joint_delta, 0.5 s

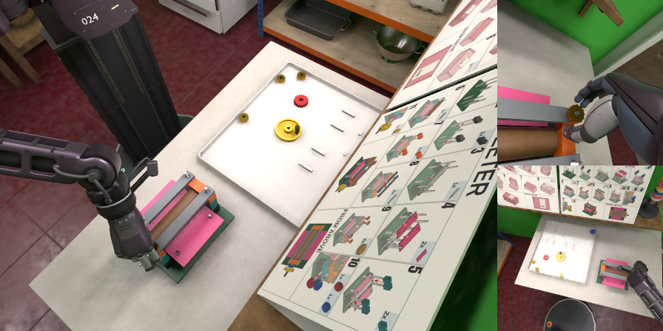R joints 95 42 -116 95 52 -59 86, 588 -194 139, 0 0 -100, 96 -27 0, 39, tips 12 13 105, 19 65 106, 5 65 106, -8 34 54, -18 33 48. Torso joints 673. Base. Camera 866 -131 802, -40 26 -88, 61 79 -4

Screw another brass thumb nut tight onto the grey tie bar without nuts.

R537518488509555580353499t500500500i501499500m500500500r500500501l500500501 B500500500
